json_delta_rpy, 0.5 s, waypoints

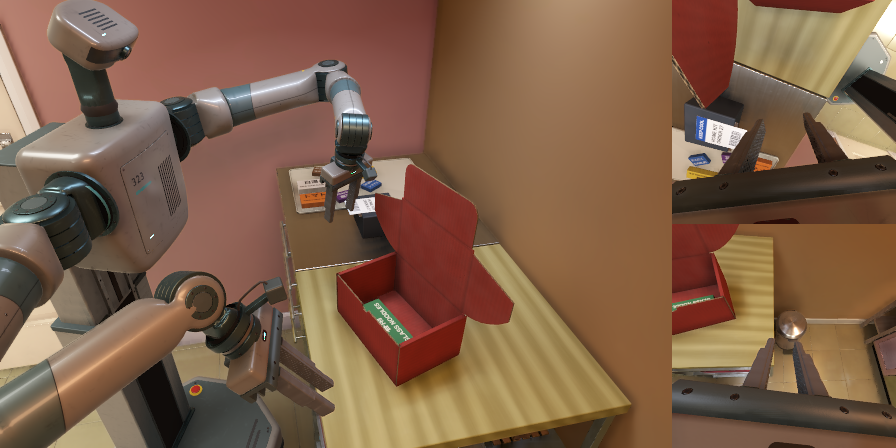R 551 -350 1151, 60 13 -79, 21 -98 0, 30. L 479 235 1102, -17 19 -97, -63 -77 -5, 63. Base. Camera 651 -756 1745, -15 81 -56, 99 17 -2

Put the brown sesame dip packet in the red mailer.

{"right": {"position": {"x": -0.1, "y": 1.1, "z": 0.4}, "rotation": {"roll": -0.1, "pitch": 0.0, "yaw": 0.0}}, "left": {"position": {"x": -55.4, "y": 204.6, "z": -31.4}, "rotation": {"roll": 1.0, "pitch": 1.8, "yaw": 12.3}}, "base": {"forward": 0.0, "left": -0.2, "turn_left": 0.0}}
